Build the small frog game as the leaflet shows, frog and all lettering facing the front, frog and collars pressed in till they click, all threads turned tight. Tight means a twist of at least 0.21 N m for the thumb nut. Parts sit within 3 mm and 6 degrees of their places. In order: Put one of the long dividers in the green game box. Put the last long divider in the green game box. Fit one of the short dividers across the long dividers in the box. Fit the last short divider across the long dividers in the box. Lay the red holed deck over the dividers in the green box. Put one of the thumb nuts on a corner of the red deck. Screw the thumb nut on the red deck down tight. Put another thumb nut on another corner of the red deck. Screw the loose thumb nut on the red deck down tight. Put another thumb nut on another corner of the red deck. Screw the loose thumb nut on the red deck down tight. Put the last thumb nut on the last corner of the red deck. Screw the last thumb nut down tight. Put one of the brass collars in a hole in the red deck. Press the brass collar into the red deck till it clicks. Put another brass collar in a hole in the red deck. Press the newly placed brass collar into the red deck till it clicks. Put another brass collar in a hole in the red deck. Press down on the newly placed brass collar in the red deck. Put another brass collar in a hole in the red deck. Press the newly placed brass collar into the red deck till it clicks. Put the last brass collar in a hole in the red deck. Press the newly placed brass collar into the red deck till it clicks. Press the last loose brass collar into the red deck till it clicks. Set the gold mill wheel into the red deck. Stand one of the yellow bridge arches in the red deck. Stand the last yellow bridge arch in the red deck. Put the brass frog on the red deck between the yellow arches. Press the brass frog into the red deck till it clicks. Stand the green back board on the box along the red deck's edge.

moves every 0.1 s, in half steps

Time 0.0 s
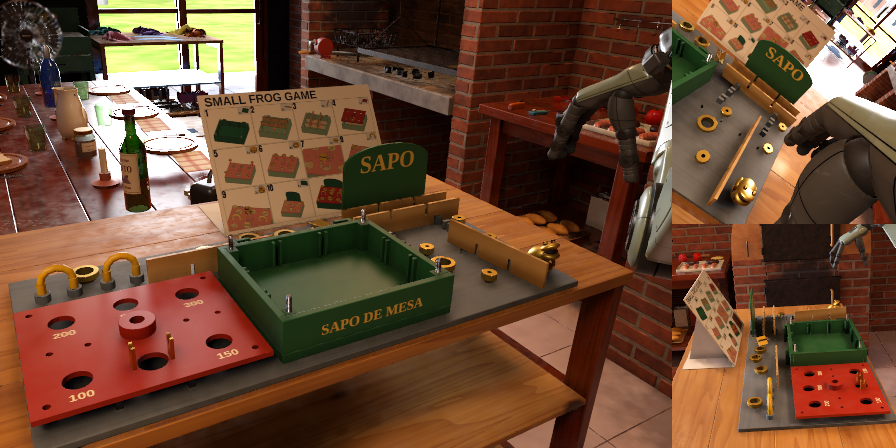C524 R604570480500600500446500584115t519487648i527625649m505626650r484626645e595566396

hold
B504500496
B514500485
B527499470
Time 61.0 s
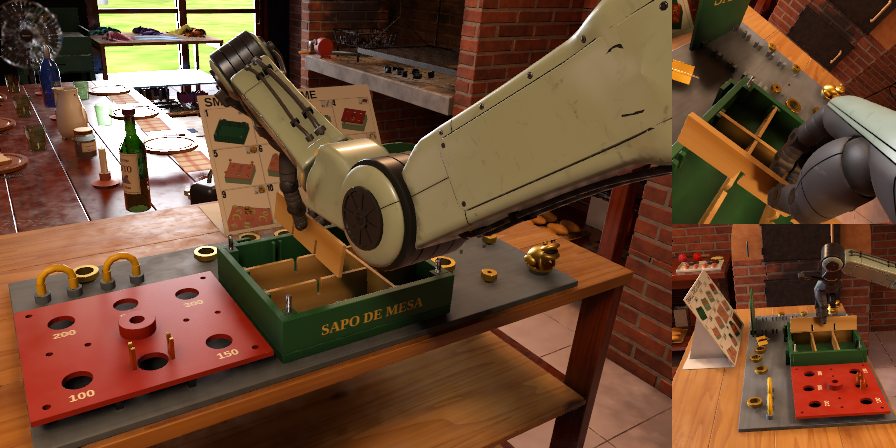C524 R491593463494600496586507550000t519547648i530567650m508567650r487552568e518553376

R501516494
R500512498
R500508500t500519493i498489496
hold
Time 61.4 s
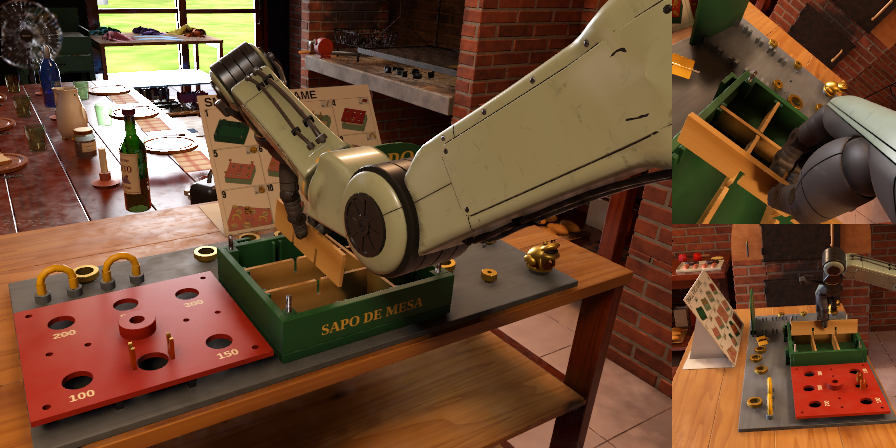C524 R491596462494600496586507550000t519547648i530567650m508567650r487552568e518554375

hold
hold
R500504498503500494500
R498510498505498489500
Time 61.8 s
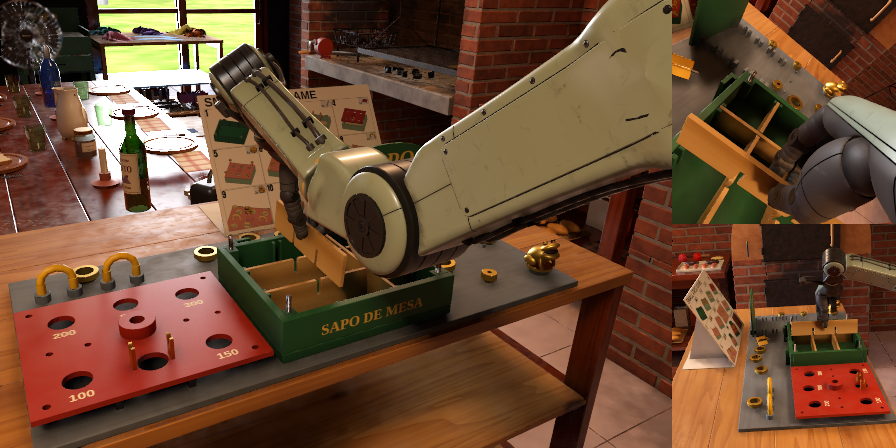C524 R491596462495600497586505550000t519547648i530567650m508567650r487552568e518554375

R496514498506496487500
R496512498505498489500
R498512498505498493500
R500514498502500498500
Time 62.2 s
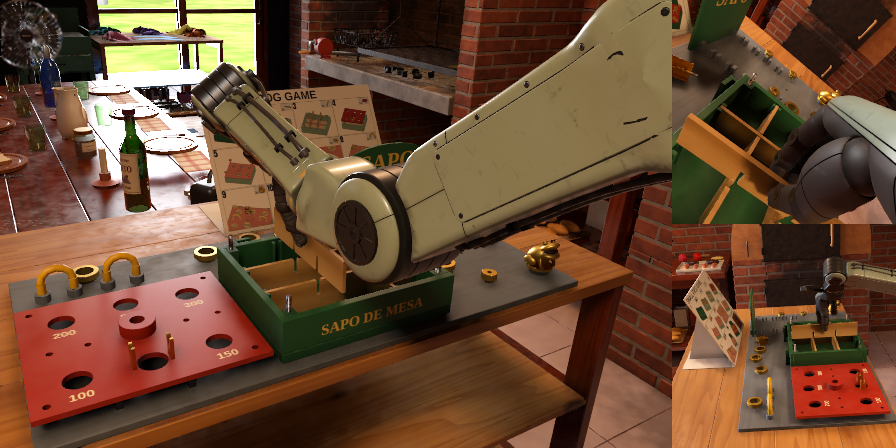C524 R491599462504600501585496552000t519547648i530567650m508567650r487552568e516555373

R502512500
R502508502
R500504500
hold
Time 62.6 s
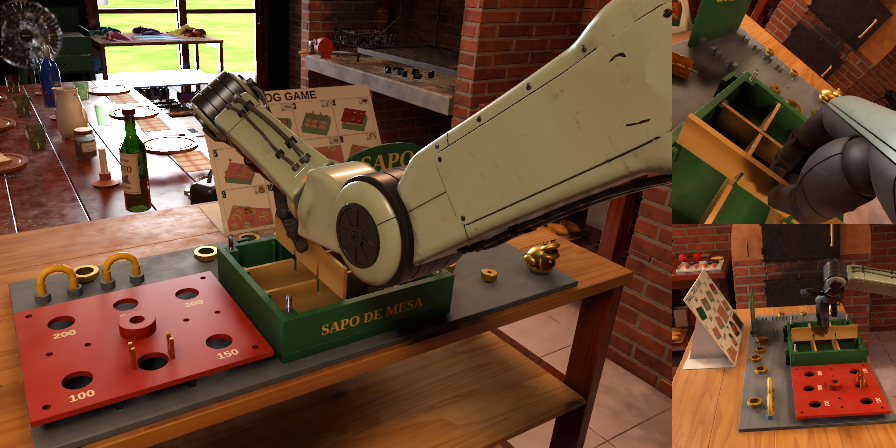C524 R491601462503600501585496552000t519547648i530567650m508567650r487552568e516555373

hold
hold
R500502500
R500504500500498500500
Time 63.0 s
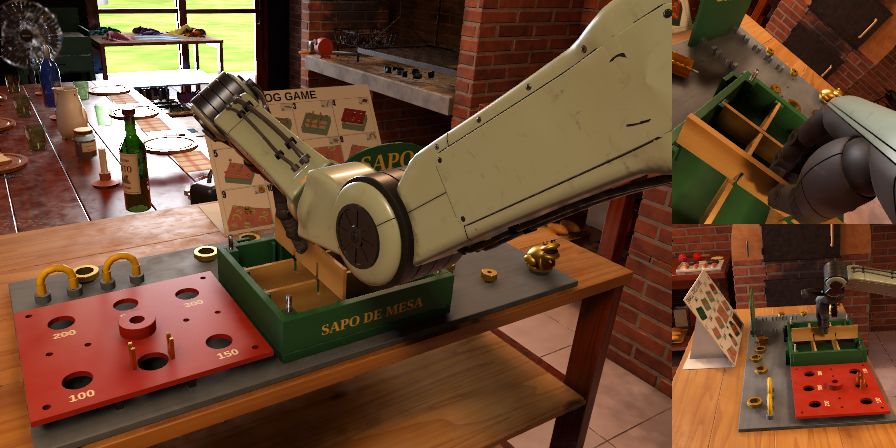C524 R491601462503600501585496552000t519547648i530567650m508567650r487552568e516555373

R502504500
R504502501
R498500500
R492500497
